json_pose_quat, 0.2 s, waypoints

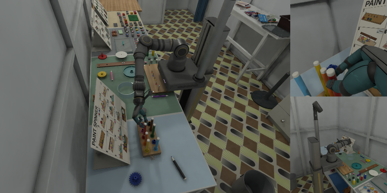R 407 489 160, -43 73 -53, 85 53 4, 3, tips 13 29 104, 13 51 106, 5 38 55. Base. Camera 524 905 858, -17 -65 -74, -98 20 5
{"arm": {"position": [0.407, 0.489, 0.160], "rotation": [0.415, -0.416, -0.770, -0.249], "gripper": 0.003, "thumb": [0.013, 0.029, 0.104], "index": [0.013, 0.051, 0.106], "middle": [0.005, 0.038, 0.055]}, "base": [0.000, 0.000, 0.000]}

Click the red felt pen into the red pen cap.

{"arm": {"position": [0.407, 0.489, 0.158], "rotation": [0.415, -0.417, -0.770, -0.249], "gripper": 0.000, "thumb": [0.014, 0.034, 0.103], "index": [0.013, 0.046, 0.104]}}
